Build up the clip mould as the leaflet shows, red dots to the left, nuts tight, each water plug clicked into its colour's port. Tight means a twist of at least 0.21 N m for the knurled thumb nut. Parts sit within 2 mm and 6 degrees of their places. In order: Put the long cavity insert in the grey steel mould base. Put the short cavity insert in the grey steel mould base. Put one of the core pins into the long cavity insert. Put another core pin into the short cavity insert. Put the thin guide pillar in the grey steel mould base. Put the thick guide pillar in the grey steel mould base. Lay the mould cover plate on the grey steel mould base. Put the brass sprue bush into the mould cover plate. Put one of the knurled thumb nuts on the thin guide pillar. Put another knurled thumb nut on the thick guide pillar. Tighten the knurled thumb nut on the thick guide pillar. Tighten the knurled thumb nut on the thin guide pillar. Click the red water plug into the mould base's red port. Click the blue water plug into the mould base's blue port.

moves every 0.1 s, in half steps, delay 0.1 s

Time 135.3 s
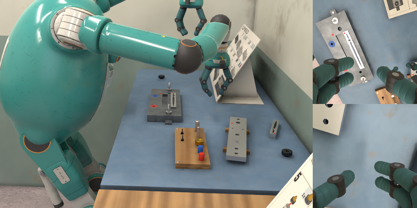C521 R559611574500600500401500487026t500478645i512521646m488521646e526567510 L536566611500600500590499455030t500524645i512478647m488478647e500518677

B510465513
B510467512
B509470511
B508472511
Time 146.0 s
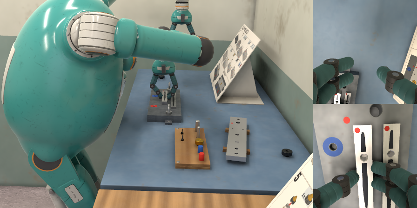C521 R515628609506600500600494496014t500484644i512515646m488515646e538569540 L530589671501600500600499508030t500524645i512478647m488478647e460529694

R500500500t500513495i500488496m500488496
Rt500501500i500499500m500499500
R500498500t500499500i500501500m500501500
Rt500498500i500503500m500503500
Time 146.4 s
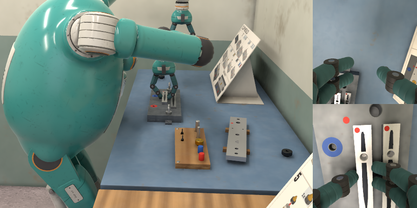C521 R515628609506600500600494496016t500483645i512516647m488516646e538569540 L530589671501600500600499508030t500524645i512478647m488478647e460529694

Rt500498499
Rt500498500i500503500
Rm500502500
Rt500499500
Ri500502500m500502500
Rm500502500
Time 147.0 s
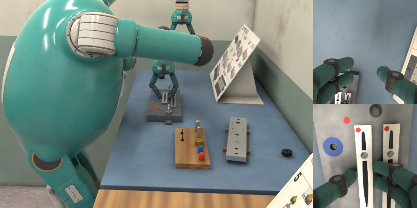C521 R515628609506600500600494496022t500480645i512519646m488519646e538569540 L530589671501600500600499508030t500524645i512478647m488478647e460529694

hold
Rm500502500
hold
Ri500502501m500503501
hold
R500488500
R500466500i500502500
R504446485498510501500i500501500m500501500
R508438456495526504500t500499501
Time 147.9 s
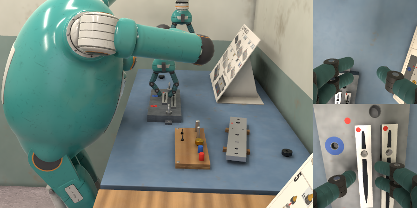C521 R515624609506600500600494496024t500480645i512521647m488521646e538567540 L530589671501600500600499508030t500524645i512478647m488478647e460529694

R513448425492544506500t500503501i500495500m500495500
R518474396487562506500m500496500e533476422
R521496377485572505500t500504500i500495500m500496500e534482404
R521500372485576505500t500501500i500499500e527490396
